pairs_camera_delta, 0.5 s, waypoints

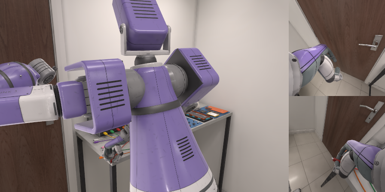R -156 319 1014, -6 100 4, -96 -7 26, 0, tips 18 36 106, 19 54 108, 7 45 64, -10 42 57. L -441 66 842, 2 81 58, 100 3 -8, 12, tips 18 -28 106, 18 -66 108, 6 -44 74, -10 -40 66. Base. Camera 1428, 1 -96 -27

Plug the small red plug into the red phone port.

R: position x=-1 y=+3 z=-4 rotation rx=-0.1 ry=+0.0 rz=+0.0 grip=+1 thumb thumb_x=+0 thumb_y=+2 thumb_z=-1 index index_x=+0 index_y=-3 index_z=-2 middle middle_x=+0 middle_y=+0 middle_z=+0 ring ring_x=+0 ring_y=+0 ring_z=+1 | L: position x=+0 y=+0 z=+0 grip=+1 thumb thumb_x=+0 thumb_y=+0 thumb_z=+1 index index_x=+0 index_y=+0 index_z=-1 middle middle_x=+0 middle_y=+0 middle_z=+0 ring ring_x=+0 ring_y=+0 ring_z=+0 | base forward=+0 left=+0 turn_left=+0.0
